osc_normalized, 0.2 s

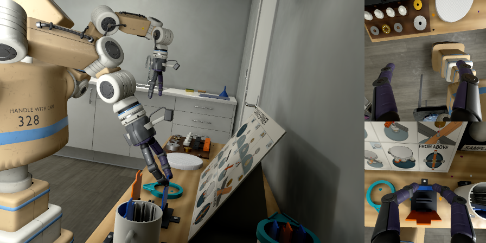R 577 -196 924, 58 4 -81, 7 -100 0, 28, tips 0 -22 146, 0 22 146. L 370 361 1053, 0 0 -100, 0 -100 0, 126, tips 0 75 146, 0 -74 147. Base. Camera 713 -835 1175, -17 97 -18, 97 20 13

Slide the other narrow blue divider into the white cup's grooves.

[0.000, 0.000, 0.000, 0.000, 0.000, 0.000, 0.88, 0.000, 0.058, -0.025, 0.000, -0.107, -0.038, 0.000, 0.000, 0.000, 0.000, 0.000, 0.000, -1.00, 0.000, 0.000, 0.000, 0.000, 0.000, 0.000, 0.000, 0.000, 0.000]
